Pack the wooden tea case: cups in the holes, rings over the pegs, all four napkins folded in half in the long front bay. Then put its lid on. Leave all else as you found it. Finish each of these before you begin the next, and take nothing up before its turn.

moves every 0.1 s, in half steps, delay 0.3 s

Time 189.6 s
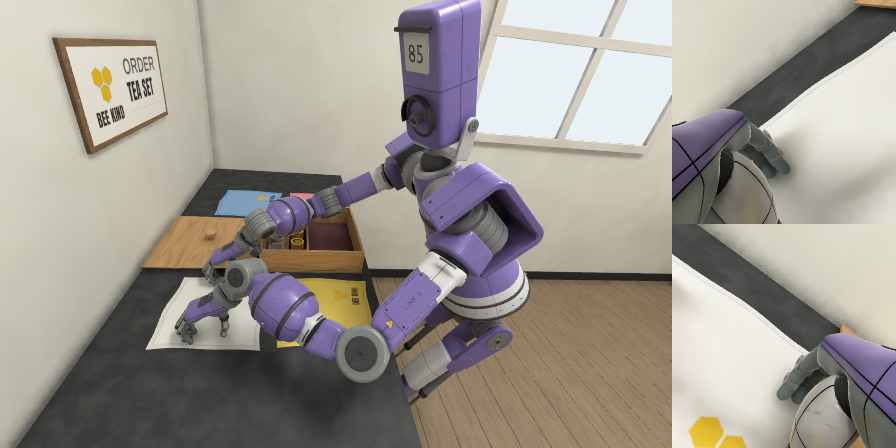C529 R432653432499600500400499491057t515509624i521577626m504584625r488576622e503610494 L435653385499600500600501509057t515490624i521421625m504414625r488423622e524615349

Rt500506500i500493500m500495500r500495500 Lr500506500
Rt500506500i500497499m500495500r500495500 Li500501500r500506500
R502510500t500506500i500498499m500495500r500495500 Li500503500m500501500r500490500
Rt500506500m500495500r500495500 Lt501482498i500509499m500505500
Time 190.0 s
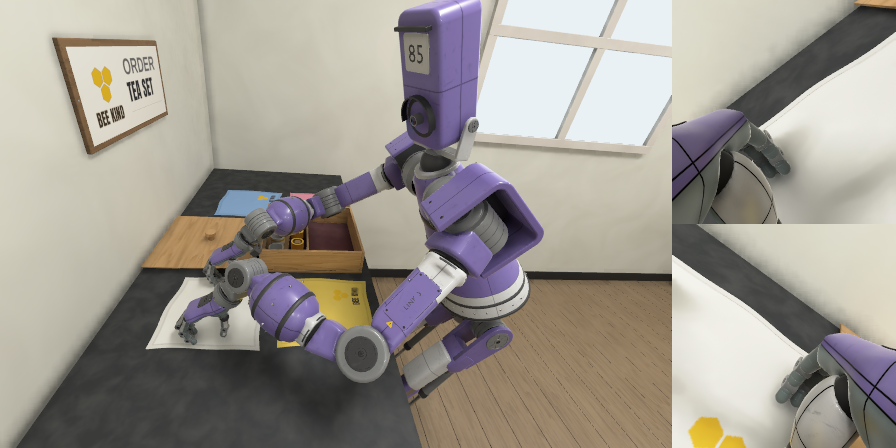C529 R431653432499600500400499491050t515512624i521574626m504579625r488569622e503610494 L435653385499600500600501509057t515489624i521420625m504414625r488431622e524615349

Rm500495500r500495500 Lt502471495i500516498m500509499
Rt501506500m500495500r500495500 Lt503468493i500519497m500510499r500498499
R500508502t501507500m500494500r500495500 Lt502476493i500518497m500512499r500504500
Rt501507499i500498499m500498499r500507500 Lt501486495i499517496m500510499r500508500
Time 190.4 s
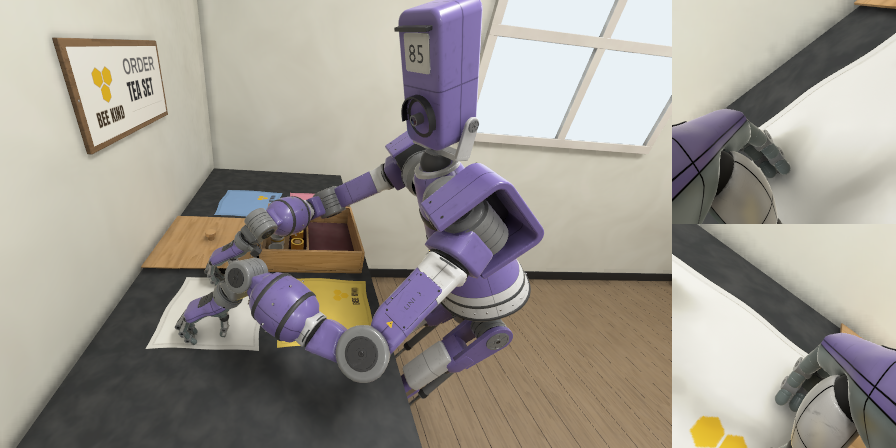C529 R432653432500600500400499491042t514516624i521571625m504574625r488563622e503610494 L436653385499600500600501509054t515487624i521420625m504414625r488426622e524615349

Rt502519496i500491498m500495498r500507500 Lt498516506i500494501m500499501r500501500
R498500500t503530492i500485496m500492497 L498500500500500500500t498515508m500501502r500504500
Rt503532491i499485496m501492498 Lt498512506i501490502m500502501r500505500
Rt502520493i499488497m501493498r500498500 Lt499501501m500503501r500505500
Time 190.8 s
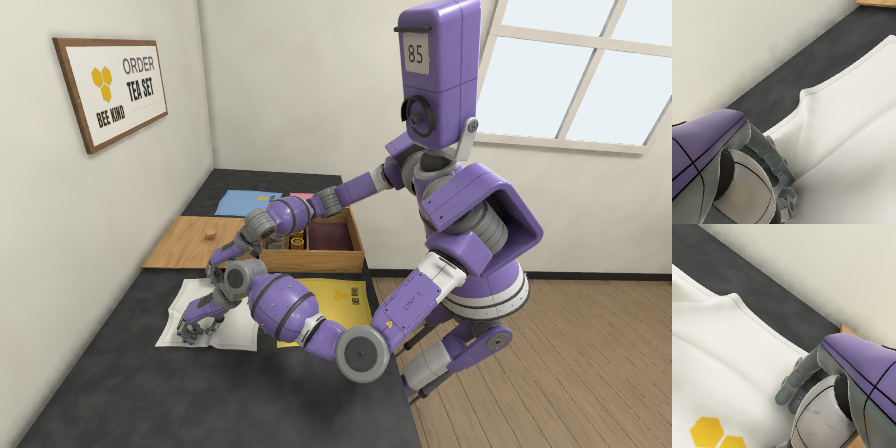C529 R432653432500600500400500491039t514517625i521571625m504571626r488559622e503610494 L435653385499600500600501509005t517454617i521439623m504428623r488427622e525615349

Ri500492499m500494499r500495500 Lt500497500i500498500m500504500r500506500
Rt501507498i500492498m500495499r500495500 Li500499500m500504500r500505500
Rt501508498i500491498m500495500r500495500 Lm500504500r500505500
Rt498486507i500506503m500504504 Lt500497500i500498500m500504500r500506500
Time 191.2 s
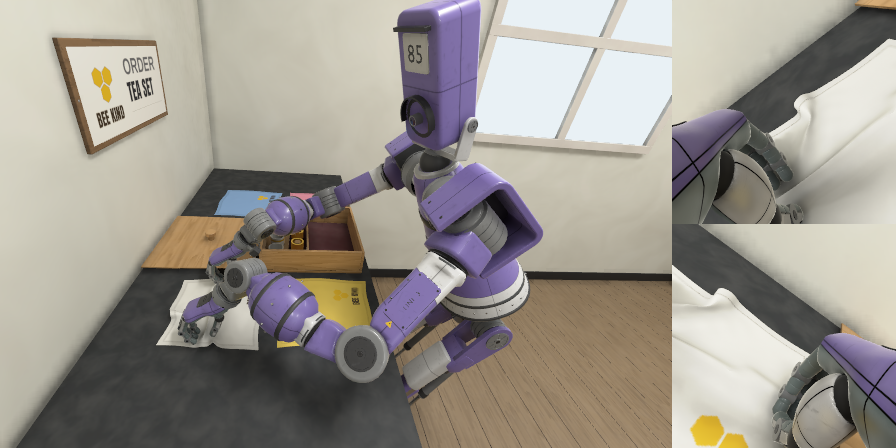C529 R431653432500600500400500491000t517546617i520557622m504563623r488565622e503610494 L435653385499600500600501509022t515467624i521429625m504430625r488433622e524615349

Rt498490506i500503502m500501503r500494500 L500504498m500504500r500505500
Rt499493505i500500502m500499502r500494500 Lt500496500m499504500r500506500
Rt500502501m500496500r500494500 Lt500495500i500499501m499504501r500506500
Rt500505500i500496500m500496500r500496500 Li500499501m500504501r500506500
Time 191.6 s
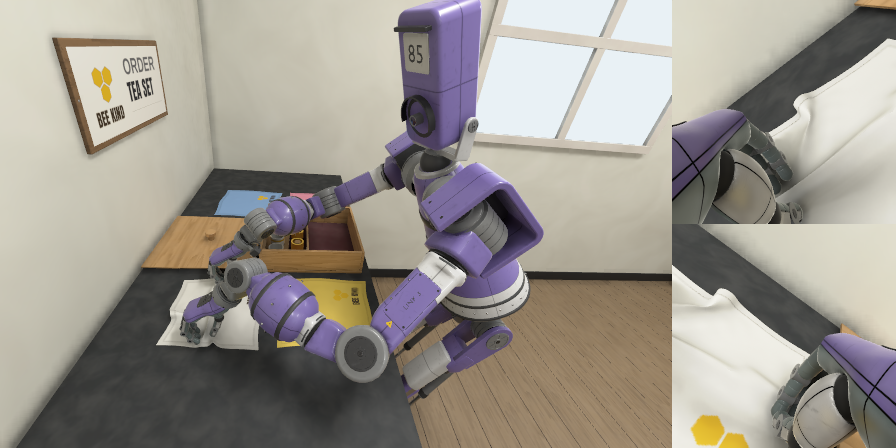C529 R432653432500600500400500491000t516545620i521556624m504558623r488559622e503610494 L435653386499600500600501509020t515466624i521428625m505435625r488439622e524615349

Rt500505500i500494500m500495500r500494500 Lt500494499m500505500r500506500
Rt500504500i500494500r500495500 Lt500493499m500507499r500506500
Rt500504500i500494499m500495500 Lt500493499m500507499r500505499
Rt500505500i500493498m500495500 Lt500493500m500506500
